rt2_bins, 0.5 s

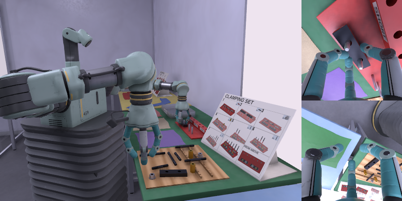R 481 -300 210, 0 0 -100, -43 90 0, 40, tips 0 -29 147, 24 14 147, -24 14 147. L 402 578 32, -1 0 -100, 87 50 -1, 21, tips 0 28 148, 6 -12 142, -7 -12 142. Base. Camera 707 -835 486, -34 92 -20, 94 34 -3

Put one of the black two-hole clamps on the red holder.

0 128 128 128 128 128 128 183 128 128 128 128 128 128 128 128 128 128 128 126 128 128 128 244 128 128 128 128 128 128 128 128 127 128 128 128
